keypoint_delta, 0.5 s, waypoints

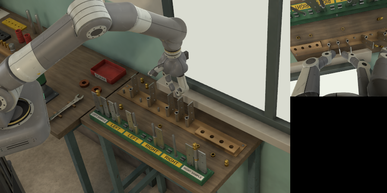R -50 1183 1388, -5 100 5, -56 -7 83, 16, tips 0 -21 176, 30 124 158, 0 18 178, -30 124 157. Camera 1365, -9 65 75, 99 14 0

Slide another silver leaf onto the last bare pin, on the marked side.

R512543524503500506497501489t500500500i500500500m500500500r500500500
